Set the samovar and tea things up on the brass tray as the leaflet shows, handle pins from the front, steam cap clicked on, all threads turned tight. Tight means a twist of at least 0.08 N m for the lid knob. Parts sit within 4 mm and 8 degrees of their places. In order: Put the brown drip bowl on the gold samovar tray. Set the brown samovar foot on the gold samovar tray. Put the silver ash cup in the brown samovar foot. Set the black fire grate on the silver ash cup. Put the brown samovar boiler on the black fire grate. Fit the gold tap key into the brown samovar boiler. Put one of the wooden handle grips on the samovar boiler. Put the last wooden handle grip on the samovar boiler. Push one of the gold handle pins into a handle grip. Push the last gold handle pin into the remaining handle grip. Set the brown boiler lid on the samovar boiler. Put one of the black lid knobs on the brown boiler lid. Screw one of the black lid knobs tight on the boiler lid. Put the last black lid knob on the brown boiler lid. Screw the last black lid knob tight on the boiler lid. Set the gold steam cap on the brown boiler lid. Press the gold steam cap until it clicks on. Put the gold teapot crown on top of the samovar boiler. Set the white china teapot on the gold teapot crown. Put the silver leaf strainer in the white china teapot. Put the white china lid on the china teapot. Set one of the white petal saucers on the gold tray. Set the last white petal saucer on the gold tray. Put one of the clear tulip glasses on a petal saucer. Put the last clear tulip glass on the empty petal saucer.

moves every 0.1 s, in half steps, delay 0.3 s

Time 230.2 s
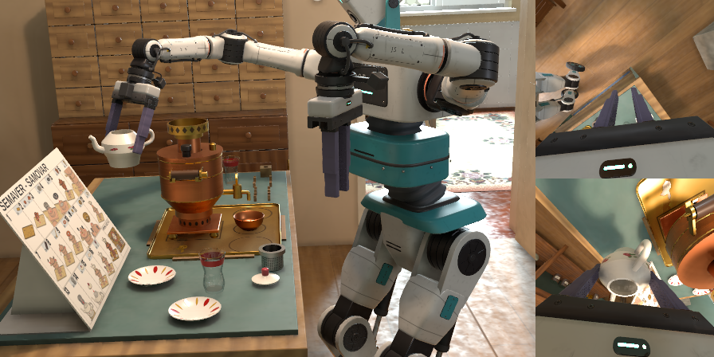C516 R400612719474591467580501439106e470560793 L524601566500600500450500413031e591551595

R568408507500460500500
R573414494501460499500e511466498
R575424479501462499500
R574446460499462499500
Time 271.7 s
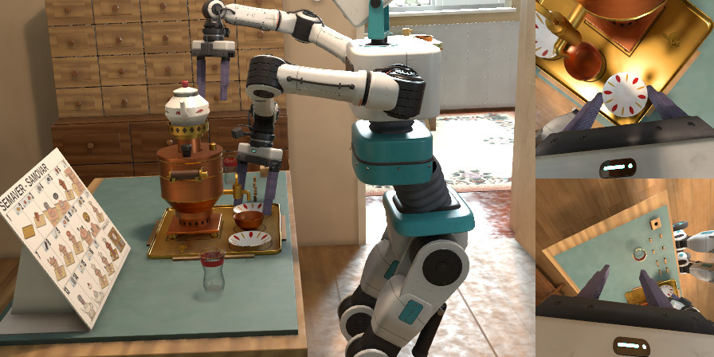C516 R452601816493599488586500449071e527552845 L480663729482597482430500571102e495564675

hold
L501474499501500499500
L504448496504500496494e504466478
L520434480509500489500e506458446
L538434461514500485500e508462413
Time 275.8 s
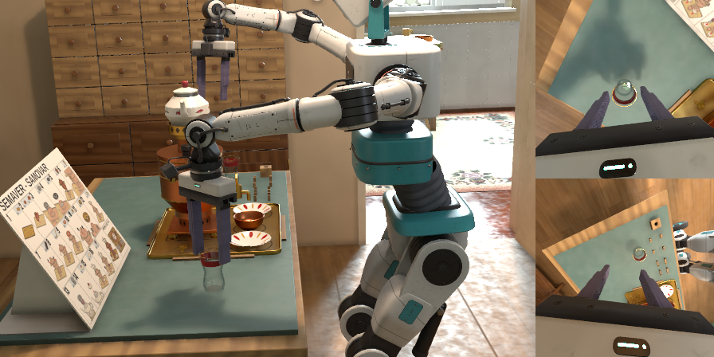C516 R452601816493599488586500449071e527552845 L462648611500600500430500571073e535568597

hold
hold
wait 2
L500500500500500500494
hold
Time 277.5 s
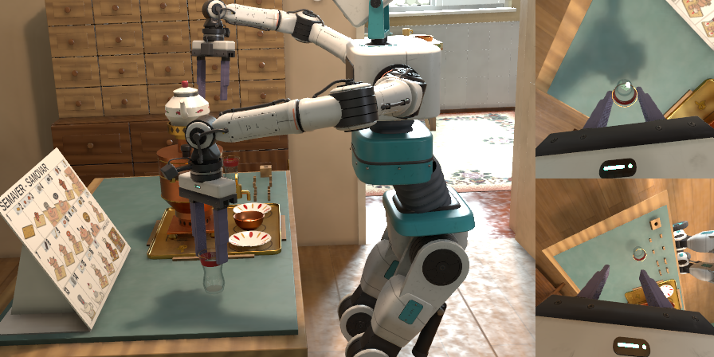C516 R452601816493599488586500449071e527552845 L462648611500600500430500571055e535569597

L512482537
L515484543
L514486549
L517486555
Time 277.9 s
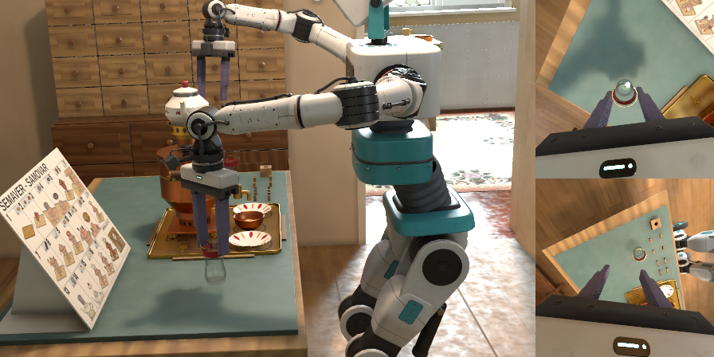C516 R452601816493599488586500449071e527552845 L464644614500600500430500571055e536568597

L518486562e494486505
L519488566
L520488571
L521488575
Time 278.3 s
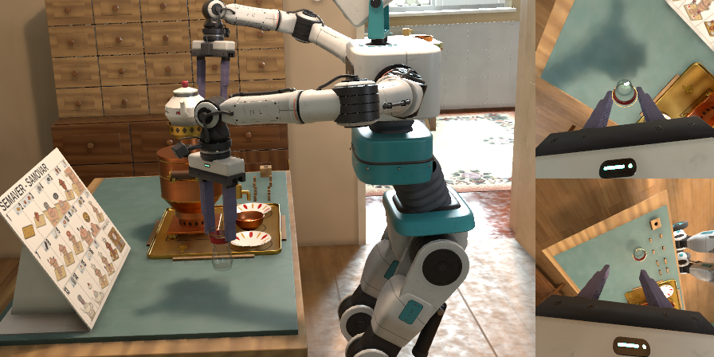C516 R452601816493599488586500449071e527552845 L467641626500600500430500571055e536567597

L521490575
L520492573
L516494566e478482517
L515496559
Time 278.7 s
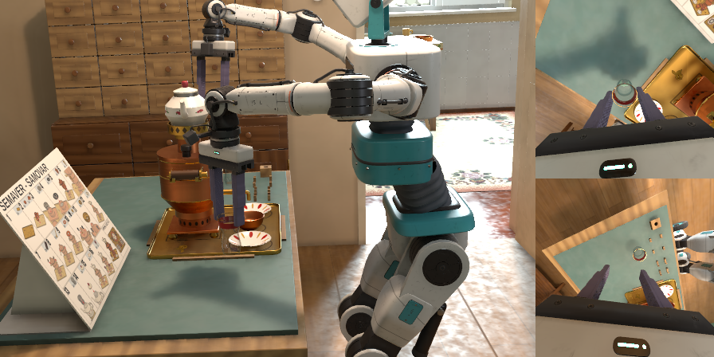C516 R452601816493599488586500449071e527552845 L471638641500600499430500571055e534564599

L517496555
L515500553
L513504550
L514506549
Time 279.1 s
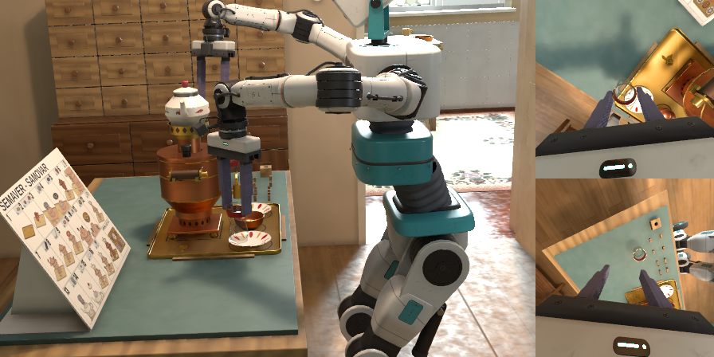C516 R452601816493599488586500449071e527552845 L475637655500600500430500571055e529561602

L513508545
L512510540
L509512537
L510510532
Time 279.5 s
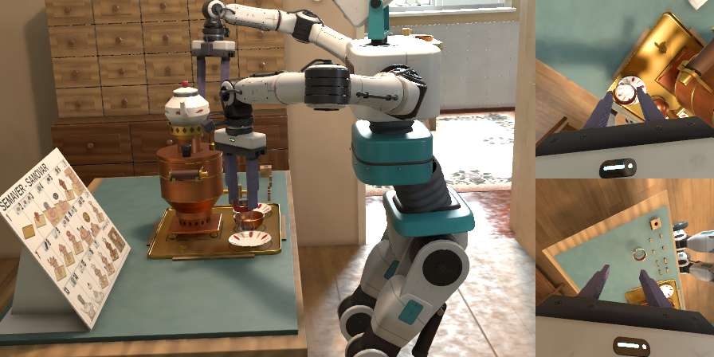C516 R452601816493599488586500449071e527552845 L478638666500600500430500571055e524560606

L505506517
hold
L500500500
hold
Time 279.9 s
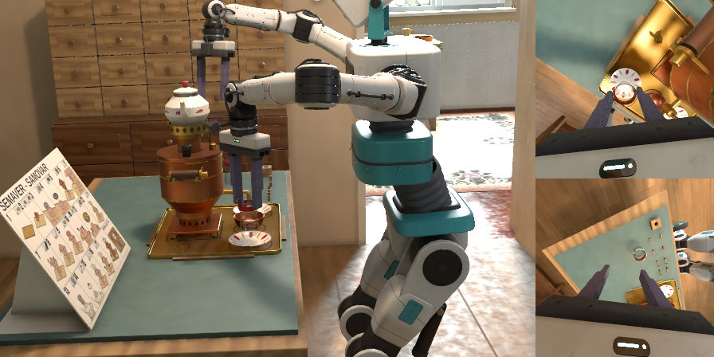C516 R452601816493599488586500449071e527552845 L480641674500600500430500571055e519560610

L500502500e501494499
L499514499e499498501
L499526499500500503500
L501528499
L500520500500500500517
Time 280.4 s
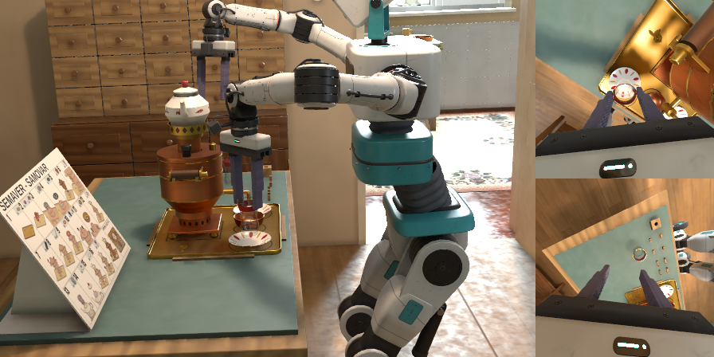C516 R452601816493599488586500449071e527552845 L480641674500600500430500571055e519560611

L500512500
L500504500500500500500
hold
hold
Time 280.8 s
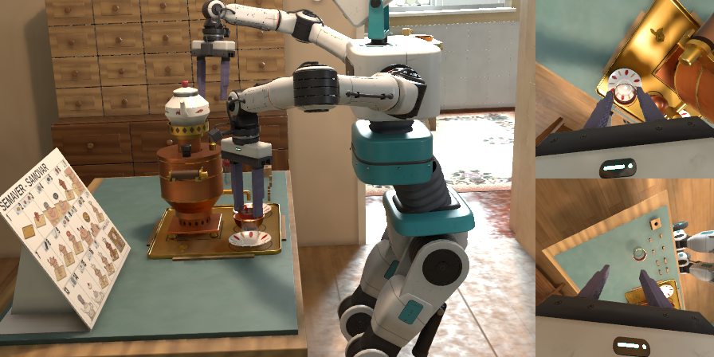C516 R452601816493599488586500449071e527552845 L480646674499600500430499571055e518562611

hold
R507526493503500497503 L502476496
R516554485507500496500 L505452485
R524574481507500496500 L514444455
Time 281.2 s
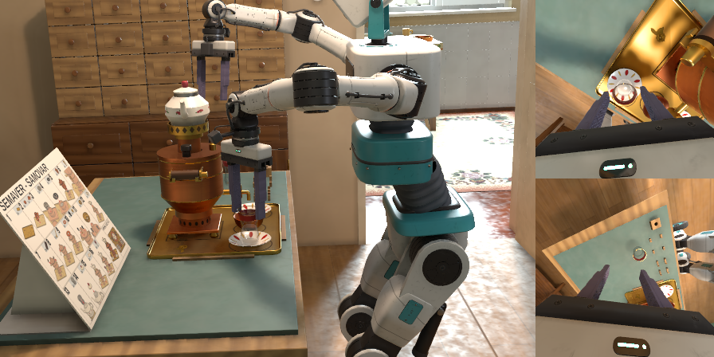C516 R452601816493599488586500449071e527552845 L480647674499600500430499571072e518562611

R524580479507498496500 L522450429
R525584477509498495503 L523458426500500497500e563496457
R525584477509500495503 L520466442
R525586480506500495503 L512480468
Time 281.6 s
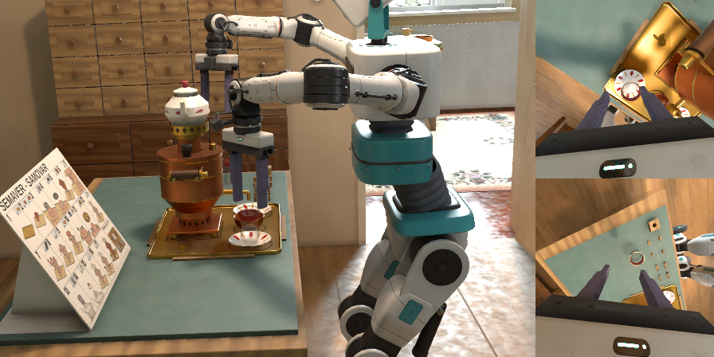C516 R456613813496600493586500449071e528555846 L482637667499600500430499571072e523560607

R525584480504500496503e497518503
R521570481 L499500499
R516554485501498499500
R509530492
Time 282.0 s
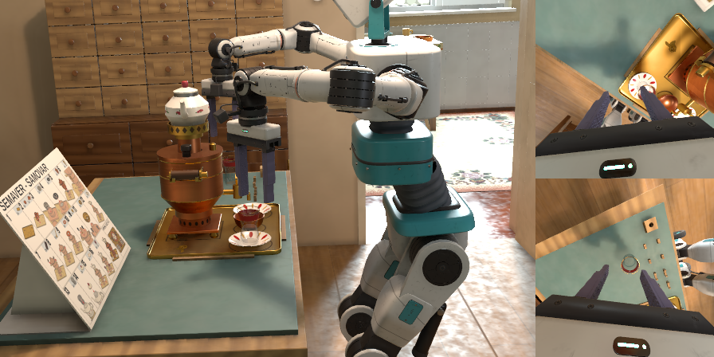C516 R461632808499600499586500449074e527560847 L486631657500600500430499571072e535560599

hold
R500500500
hold
hold
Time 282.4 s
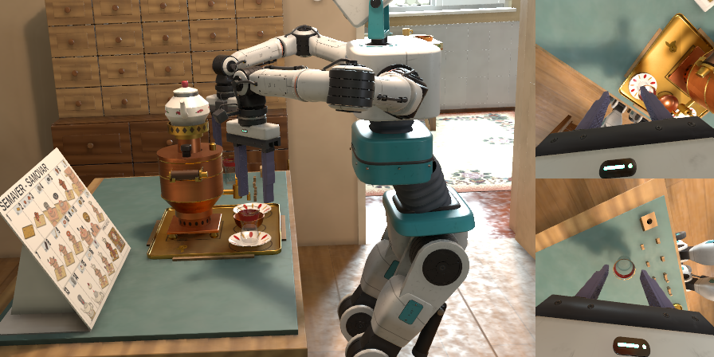C516 R464642806500600500586500450074e526563847 L486631657500600500430500571072e534560599

hold
R497514500
R497530500
R497534500
R497530500
R500516500
